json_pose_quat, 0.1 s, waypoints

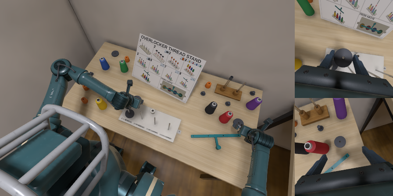R 559 -534 96, 49 0 -87, 0 -100 0, 110. L 435 55 155, 50 1 -87, 1 -100 0, 57. Base. Camera 140 -215 963, 37 24 -90, 47 -88 -5
{"right": {"position": [0.559, -0.534, 0.096], "rotation": [0.002, 0.967, 0.000, 0.254], "gripper": 0.110}, "left": {"position": [0.435, 0.055, 0.155], "rotation": [0.003, -0.966, -0.004, -0.258], "gripper": 0.057}, "base": [0.000, 0.000, 0.000]}

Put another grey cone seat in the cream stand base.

{"right": {"position": [0.558, -0.534, 0.097], "rotation": [0.000, 0.967, 0.006, 0.255]}, "left": {"position": [0.404, 0.022, 0.172], "rotation": [0.003, -0.965, -0.006, -0.260], "gripper": 0.047}}
